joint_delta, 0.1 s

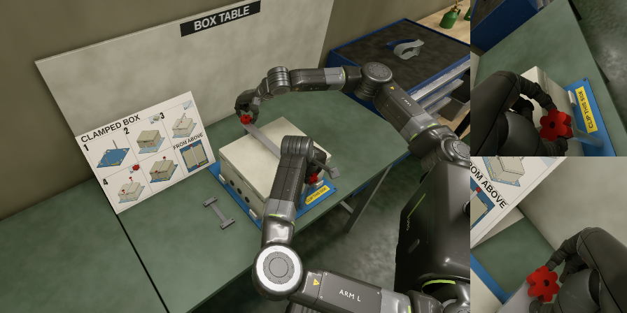R joints 104 46 -98 77 -109 66 -132, 637 -315 196, 0 -1 -100, 98 -21 0, 26, tips 15 18 124, 15 74 125, 6 44 74, -10 40 66, -22 39 59. L joints 93 8 -81 92 108 -65 -27, 350 -145 196, 0 -1 -100, 33 94 -1, 19, tips 17 -24 124, 22 -71 126, 6 -45 63, -10 -43 56, -22 -42 51. Torso joints 304. Base. Camera 339 487 943, 26 -61 -75, -92 -40 1

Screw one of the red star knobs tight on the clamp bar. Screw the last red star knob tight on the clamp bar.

R500500500500500500500494t500504500i500495500m500500500l500500500 L499499502498507491486485t491471490i498532487m500501500r500501500l500500500 B500500500
